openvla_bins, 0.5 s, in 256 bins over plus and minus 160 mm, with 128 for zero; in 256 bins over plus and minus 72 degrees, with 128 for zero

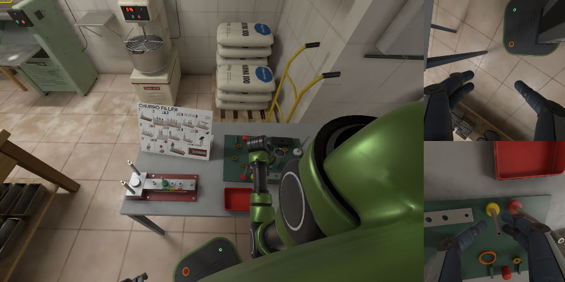R 235 151 903, -10 58 81, -99 -7 -8, 25, tips 0 -21 145, 12 20 147, -12 20 147. L -241 552 636, -11 36 93, 38 88 -29, 70, tips 0 44 145, 12 -43 147, -12 -43 147. Base. Head -28 54. Camera 1736, 0 -58 -81

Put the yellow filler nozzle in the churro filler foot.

128 138 143 128 128 128 50 128 128 128 128 128 128 128 128 128 128 128 128 128 128 128 142 128 128 128 128 128 128 128 128 128 128 128 128 128 128
